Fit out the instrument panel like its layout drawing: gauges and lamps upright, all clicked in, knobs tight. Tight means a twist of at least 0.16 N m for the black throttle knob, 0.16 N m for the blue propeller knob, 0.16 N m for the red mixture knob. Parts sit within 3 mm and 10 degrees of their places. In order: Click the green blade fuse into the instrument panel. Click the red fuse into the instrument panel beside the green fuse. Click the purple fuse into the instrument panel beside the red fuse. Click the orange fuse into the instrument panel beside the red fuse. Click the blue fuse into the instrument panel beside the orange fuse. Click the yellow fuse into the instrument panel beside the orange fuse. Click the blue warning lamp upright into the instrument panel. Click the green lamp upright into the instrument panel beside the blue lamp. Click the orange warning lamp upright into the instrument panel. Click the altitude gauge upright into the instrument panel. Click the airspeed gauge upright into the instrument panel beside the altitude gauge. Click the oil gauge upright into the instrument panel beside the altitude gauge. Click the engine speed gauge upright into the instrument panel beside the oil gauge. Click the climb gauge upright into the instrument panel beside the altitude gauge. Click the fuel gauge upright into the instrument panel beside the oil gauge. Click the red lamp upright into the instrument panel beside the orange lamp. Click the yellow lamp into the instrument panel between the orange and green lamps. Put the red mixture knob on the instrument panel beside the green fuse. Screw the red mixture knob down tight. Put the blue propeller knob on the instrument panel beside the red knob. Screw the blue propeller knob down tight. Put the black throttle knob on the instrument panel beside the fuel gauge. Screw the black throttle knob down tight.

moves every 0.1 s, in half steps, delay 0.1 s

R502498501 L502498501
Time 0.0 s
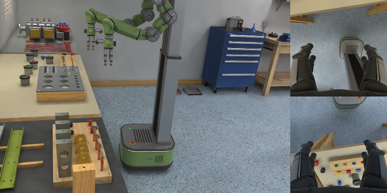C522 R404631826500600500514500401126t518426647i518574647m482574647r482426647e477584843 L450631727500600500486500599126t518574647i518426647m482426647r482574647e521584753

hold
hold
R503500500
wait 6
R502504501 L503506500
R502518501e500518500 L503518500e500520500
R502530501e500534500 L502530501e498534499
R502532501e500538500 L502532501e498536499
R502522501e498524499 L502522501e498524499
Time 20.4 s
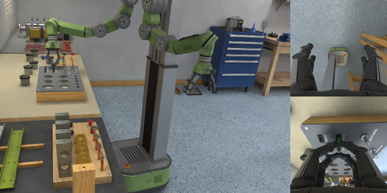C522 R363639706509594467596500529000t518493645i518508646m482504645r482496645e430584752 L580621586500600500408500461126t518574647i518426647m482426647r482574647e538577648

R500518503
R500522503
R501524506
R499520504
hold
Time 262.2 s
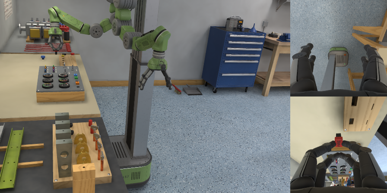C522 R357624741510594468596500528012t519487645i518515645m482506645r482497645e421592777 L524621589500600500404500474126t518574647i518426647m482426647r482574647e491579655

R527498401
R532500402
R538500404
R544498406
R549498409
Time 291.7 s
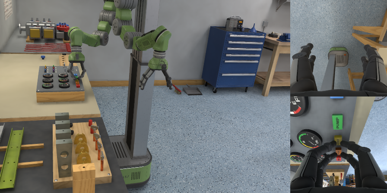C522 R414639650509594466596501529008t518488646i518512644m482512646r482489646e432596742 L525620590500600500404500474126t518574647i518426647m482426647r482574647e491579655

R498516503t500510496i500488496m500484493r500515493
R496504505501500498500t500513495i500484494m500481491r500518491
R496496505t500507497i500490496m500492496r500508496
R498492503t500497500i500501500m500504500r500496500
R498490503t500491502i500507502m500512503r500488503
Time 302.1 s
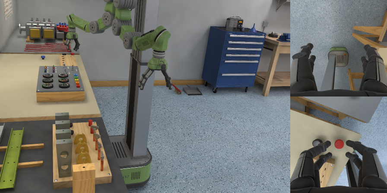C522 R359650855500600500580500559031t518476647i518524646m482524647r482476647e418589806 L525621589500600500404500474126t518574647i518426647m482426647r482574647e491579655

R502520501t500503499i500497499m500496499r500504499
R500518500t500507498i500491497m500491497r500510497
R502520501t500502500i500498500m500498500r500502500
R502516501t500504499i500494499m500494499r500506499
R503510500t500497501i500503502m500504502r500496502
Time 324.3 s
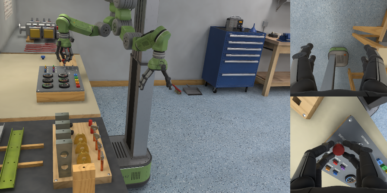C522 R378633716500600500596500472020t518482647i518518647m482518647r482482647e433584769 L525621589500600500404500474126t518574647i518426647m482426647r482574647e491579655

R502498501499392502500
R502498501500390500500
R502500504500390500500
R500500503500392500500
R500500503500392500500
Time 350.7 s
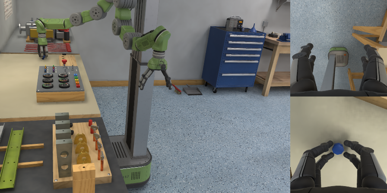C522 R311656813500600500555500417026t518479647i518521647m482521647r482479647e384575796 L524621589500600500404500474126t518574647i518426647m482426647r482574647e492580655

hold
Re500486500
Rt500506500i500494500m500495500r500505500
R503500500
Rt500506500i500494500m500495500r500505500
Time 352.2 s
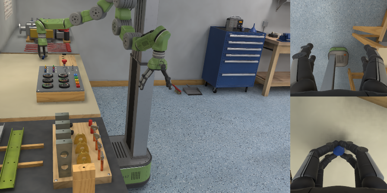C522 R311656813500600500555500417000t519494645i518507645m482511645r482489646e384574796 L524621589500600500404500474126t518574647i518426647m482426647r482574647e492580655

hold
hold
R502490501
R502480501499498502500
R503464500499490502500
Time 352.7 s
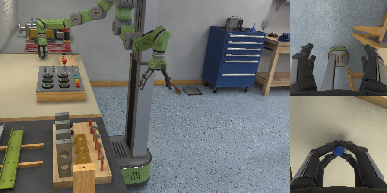C522 R311653812500600500557500418000t519494645i518507645m482510646r482489646e385574796 L524621589500600500404500474126t518574647i518426647m482426647r482574647e492580655

R507448497500480500500
R507436493501472498500
R511430488501468498500
R518430479498464499500
R525432469498462499500
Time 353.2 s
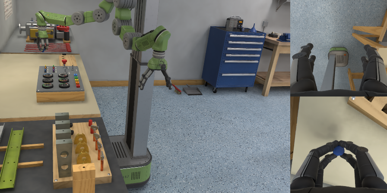C522 R313638809499600500575501434000t519494645i518507645m482510646r482489646e389573794 L524621589500600500404500474126t518574647i518426647m482426647r482574647e492580655

R532440459500462497500
R538450451500462497500
R543462445500462497500
R546472440501462498500
R549482436500462497500
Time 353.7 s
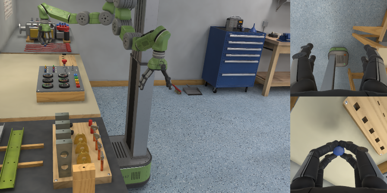C522 R325624794499600500595501468000t519494645i518507645m482510646r482489646e400572787 L524621589500600500404500474126t518574647i518426647m482426647r482574647e492580655

R549490436498462499500
R549496436498462499500
R549500436500462497500
R549502436500462497500
R549502436500462497500
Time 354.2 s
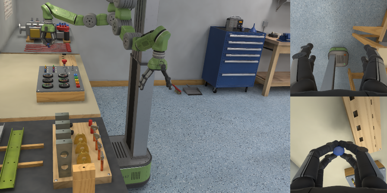C522 R336624778499600500600501500000t519494645i518507645m482510646r482489646e412574781 L524621589500600500404500474126t518574647i518426647m482426647r482574647e492580655

R549500436498464499500
R550500435498464499500
R549500436498462499500
R547500438498462499500e531510488
R547500438498462499500e528520488 Le499494502
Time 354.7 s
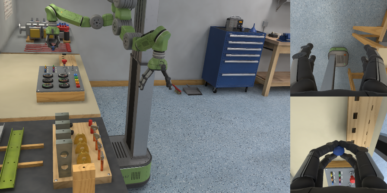C522 R349624760499600500594501535000t519494645i518507645m482510646r482489646e423575777 L525621589500600500404500474126t518574647i518426647m482426647r482574647e492580655

R549500436498462499500e527518490
R549500436500464500500
R549500439500464500500
R549500439500462497500e519504491
R547498438500462497500e513510489 Le500500500
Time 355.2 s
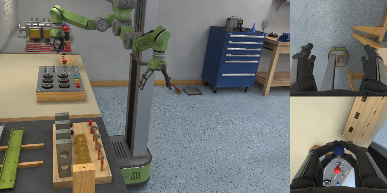C522 R364624740500600501573500568000t519494645i518507645m482510646r482489646e430578774 L525621589500600500404500474126t518574647i518426647m482426647r482574647e491579655

R547500438498464499500e513504489
R547500438498464499500e513498492
R547500438498462499500
R549500439498462499500
R552500442498464499500
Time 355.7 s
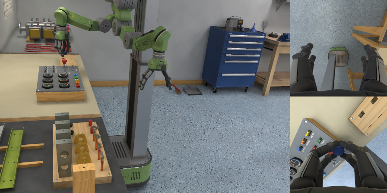C522 R375624724500600501548500588000t519494645i518507645m482510646r482489646e434578771 L525621589500600500404500474126t518574647i518426647m482426647r482574647e491579655

R554500443498464499500
R557500445498462499500
R558502451498464499500
R552504459498468499500
R542504469498474499500
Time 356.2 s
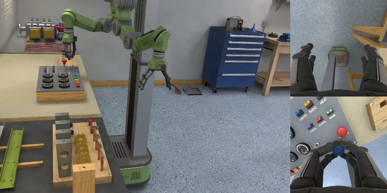C522 R390624709500600501516499599000t519494645i518507645m482510646r482489646e436578769 L525621589500600500404500474126t518574647i518426647m482426647r482574647e491579655

R530506480498484499500
R519510487498490499500
R509510494
R503508500
hold
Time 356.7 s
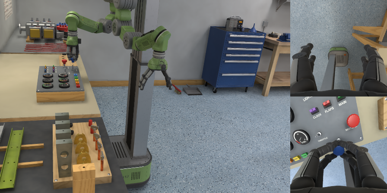C522 R395627705500600500507500600000t519494645i518507645m482510646r482489646e437579768 L525621589500600500404500474126t518574647i518426647m482426647r482574647e491579655

R500502503
hold
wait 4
R498500503
hold
hold
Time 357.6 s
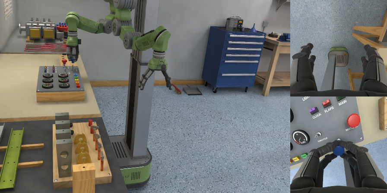C522 R395627706500600500507500600000t519494645i518507645m482510646r482489646e437580768 L525621589500600500404500474126t518574647i518426647m482426647r482574647e491579655

R500498503
hold
R500500503
R500508503
R499516504
R499516504
R500512503
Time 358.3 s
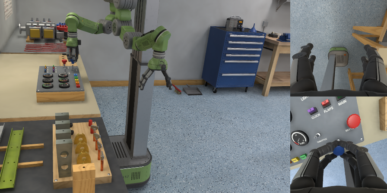C522 R395630706500600500507500600000t519494645i518507645m482510646r482489646e437581769 L525621589500600500404500474126t518574647i518426647m482426647r482574647e491579655

R500510503
R500510503
R500506503
R500506503
hold
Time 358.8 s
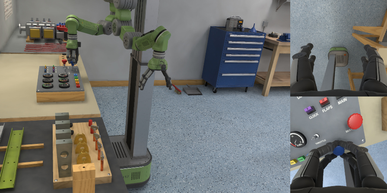C522 R395632706500600500507500600000t519494645i518507645m482510646r482489646e438582769 L525621589500600500404500474126t518574647i518426647m482426647r482574647e491579655

hold
hold
hold
hold
R502498501500508500500
R502498501500544500500
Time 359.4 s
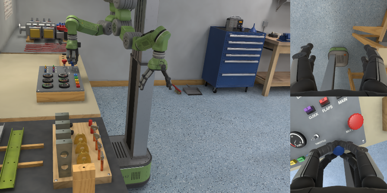C522 R395632706500600500509500600000t519494645i518507645m482510646r482489646e437582769 L525621589500600500404500474126t518574647i518426647m482426647r482574647e491579655

R503498502500582500500
R502498501500598500500
R502498501500602500500
R502498501502602501500
R502498501502602501500
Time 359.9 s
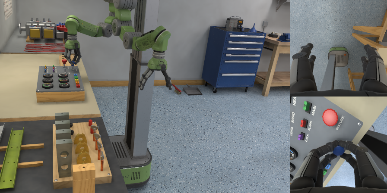C522 R395633706500600500588500548000t519494645i518507645m482510646r482489646e437587768 L525621589500600500404500474126t518574647i518426647m482426647r482574647e491579655

R502498501500602500500
R502498501500602500500
R502498501500602500500
R500498503500604500500
R499498502500602500500
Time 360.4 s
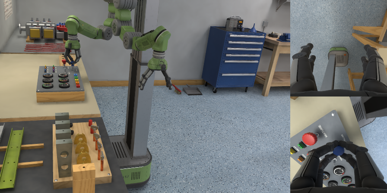C522 R395633706500600500589500455000t519494645i518507645m482510646r482489646e436592767 L525621589500600500404500474126t518574647i518426647m482426647r482574647e491579655

R499498502500602500500e498502496
R500498503500602500500
R500498503500602500500e497500498
R499498502498602499500e497498498
R500498503498604499500e498498499
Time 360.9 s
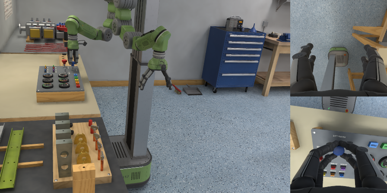C522 R395633706500600500523500403000t519494645i518507645m482510646r482489646e436593767 L525621589500600500404500474126t518574647i518426647m482426647r482574647e491578655

R500498503500602500500e497498498
R500498503500602500500e497498498
R500498503500602500500e498500499
R500498503500604500500e498500499
R499498504500604500500
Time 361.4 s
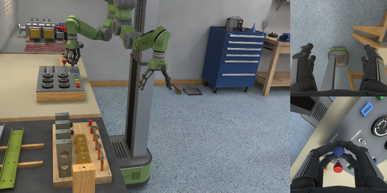C522 R395633705500600500426500433000t519494645i518507645m482510646r482489646e436593766 L525621589500600500404500474126t518574647i518426647m482426647r482574647e491578655

R499498504498596499500
R500498503497560500500
hold
R502498504500502500500
hold
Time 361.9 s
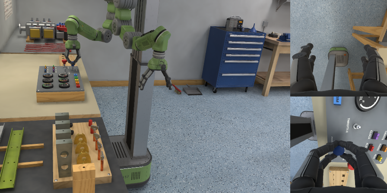C522 R395633705500600500407500464000t519494645i518507645m482510646r482489646e436595766 L525621589500600500404500474126t518574647i518426647m482426647r482574647e491578655

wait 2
Rt499503498i500493496m500491495r500510495
Rt499494501i500503500m500500499r500500499
Rt499489501i500510501m500507500r500494500
Rt499488502i500511502m500507501r500493501
Rt499490501i500510502m500507501r500493501
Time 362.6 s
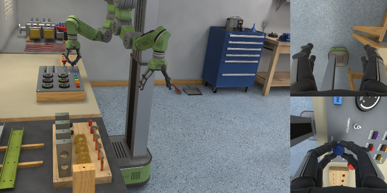C522 R395632706500600500407500464018t518483646i518517646m482517646r482484646e436595766 L525621589500600500404500474126t518574647i518426647m482426647r482574647e491578655

R500500503t500497501i500505501m500503501r500496501
Ri500501500r500499500
R499500502500494500500t500502500i500499500
R500500503500458500500m500499500
R500500503500418500500
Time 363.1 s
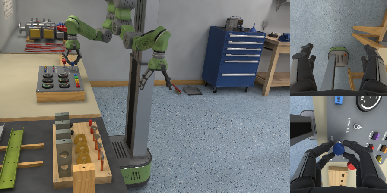C522 R395633706500600500417500444020t518482647i518518647m482518647r482482646e436595766 L525621589500600500404500474126t518574647i518426647m482426647r482574647e491578655

R500500503500400500500
R500498503500398500500
R502498501500398500500
R502500501500398500500
R500500503500398500500
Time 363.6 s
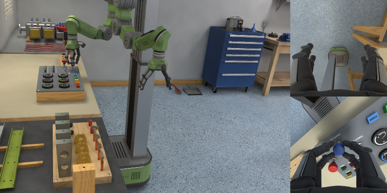C522 R395633706500600500489500401020t518482647i518518647m482518647r482482646e436591767 L525621589500600500404500474126t518574647i518426647m482426647r482574647e491578655

R500500503500398500500
R499498502500398500500
R500500503500398500500
R500500503500398500500
R502500501500398500500
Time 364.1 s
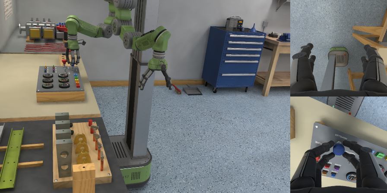C522 R395633706500600500576500435020t518482647i518518647m482518647r482482646e437587768 L525621589500600500404500474126t518574647i518426647m482426647r482574647e491578655

R502498501500398500500
R500498503500398500500
R500500503500398500500
R500500503498398499500
R500498503498398499500
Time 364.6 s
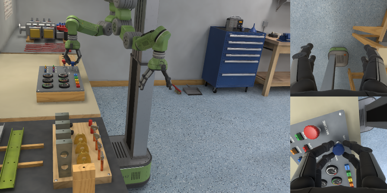C522 R395633706500600500594500535020t518482647i518518647m482518647r482482646e437583769 L525621589500600500404500474126t518574647i518426647m482426647r482574647e491578655

R499498502499398502500
R500500503499398502500
R502500501500396500500
R500498503500398500500e498498499
R500498503500398500500
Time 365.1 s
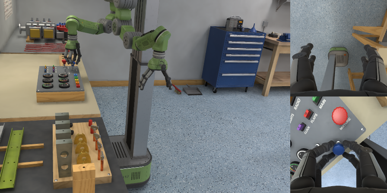C522 R395633706500600500533500594020t518482647i518518647m482518647r482482646e438580769 L525621589500600500404500474126t518574647i518426647m482426647r482574647e491579655

R500500503500398500500e500504500 Le501498498
R500500503500398500500
R499498502500398500500
R500498503500398500500
R500500503498398499500
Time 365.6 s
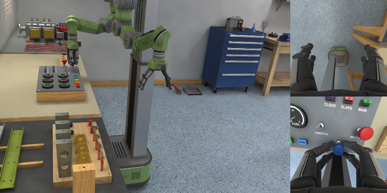C522 R395633706500600500434500575020t518482647i518518647m482518647r482482646e438578769 L525621589500600500404500474126t518574647i518426647m482426647r482574647e491578655

R502500501498404499500
R499498502499440502500
R500500503
R500500503500498500500
Rt500503500i500497500m500497500r500502500
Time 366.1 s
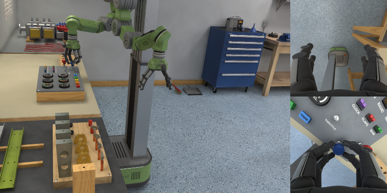C522 R395633706500600500411500546020t518482647i518518647m482518647r482482646e438576770 L525621589500600500404500474126t518574647i518426647m482426647r482574647e491578655

Rt500505500i500494500m500495500r500504500
Rt500505500m500494500r500504500
Rt500505500i500494500m500494500r500504500
Rt500501500i500494500m500494500r500505501
Ri500499499m500499499r500504500
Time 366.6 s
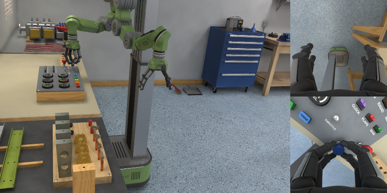C522 R395632706500600500411500546009t518487647i518512648m482512648r482486647e438576769 L525621589500600500404500474126t518574647i518426647m482426647r482574647e491578655

Rt500502499i500497499m500497499r500501499
Rt500507497i500491496m500491496r500507496
Rt500511495i500484493m500485493r500513494
Rt500511495i500484493m500484493r500514494
R502498501500508500500t500510496
R503498502500544500500
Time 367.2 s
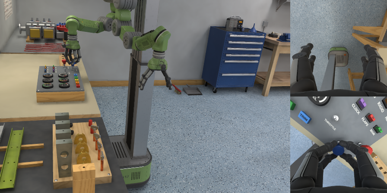C522 R395633706500600500413500549003t519490646i518509646m482509646r482490645e438576769 L525621589500600500404500474126t518574647i518426647m482426647r482574647e491578655

R502498501500584500500
R502498501498604499500t499509496i500485493m500485493r500513494
R502498501500610500500t499510496i500484493
R502498501500610500500
R502498501500608500500m500485493
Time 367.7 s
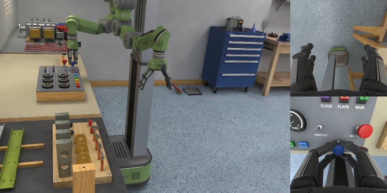C522 R395633706500600500486500599002t519491646i518509646m482508646r482490645e438581769 L525621589500600500404500474126t518574647i518426647m482426647r482574647e491578655

R502498501500608500500
R502498501500608500500
R502498501500608500500
R500498503500608500500
R499498502500608500500
